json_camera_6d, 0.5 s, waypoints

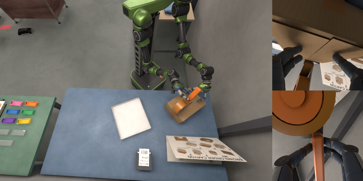R 372 54 863, 56 74 -38, 73 -22 65, 16, tips 0 -17 144, 12 17 147, -12 16 146. L 500 59 1057, -50 75 43, 75 63 -21, 68, tips 0 43 145, 12 -42 147, -12 -42 147. Base. Camera 1910, -3 -42 -91
{"right": {"position": [0.372, 0.054, 0.863], "rotation": [-0.393, 0.639, 0.662, 0.729, -0.223, 0.648], "gripper": 0.016, "thumb": [0.000, -0.017, 0.144], "index": [0.012, 0.017, 0.147], "middle": [-0.012, 0.016, 0.146]}, "left": {"position": [0.500, 0.059, 1.057], "rotation": [0.429, -0.220, 0.876, 0.751, 0.626, -0.210], "gripper": 0.068, "thumb": [0.000, 0.043, 0.145], "index": [0.012, -0.042, 0.147], "middle": [-0.012, -0.042, 0.147]}, "base": [0.000, 0.000, 0.000]}

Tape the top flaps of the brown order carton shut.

{"right": {"position": [0.374, 0.056, 0.862], "rotation": [-0.402, 0.644, 0.650, 0.723, -0.212, 0.657], "gripper": 0.001, "thumb": [0.000, 0.003, 0.135], "index": [0.012, 0.001, 0.141], "middle": [-0.012, -0.002, 0.138]}, "left": {"position": [0.501, 0.063, 1.066], "rotation": [0.424, -0.238, 0.874, 0.752, 0.630, -0.194], "gripper": 0.077, "thumb": [0.000, 0.051, 0.146], "index": [0.012, -0.042, 0.148], "middle": [-0.012, -0.042, 0.147]}, "base": [0.000, 0.000, 0.000]}
